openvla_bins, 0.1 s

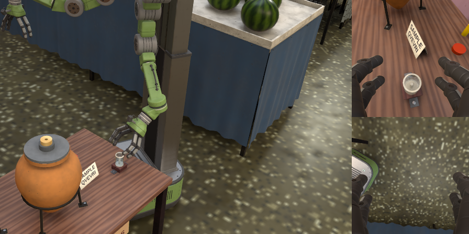R -818 -438 2290, -13 85 51, -89 -33 32, 126, tips 18 -74 147, 18 74 147, -18 74 147, -18 -74 147. L -241 132 1927, -64 76 -8, -65 -48 58, 84, tips 19 50 147, 18 -50 147, -18 -51 147, -18 50 147. Base. Camera 1344, 10 -82 -56

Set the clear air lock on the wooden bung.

128 128 128 128 128 128 255 128 128 128 128 128 128 128 128 128 128 128 128 128 128 128 128 128 128 172 128 128 128 128 128 128 128 128 128 128 128 128 128 128 128
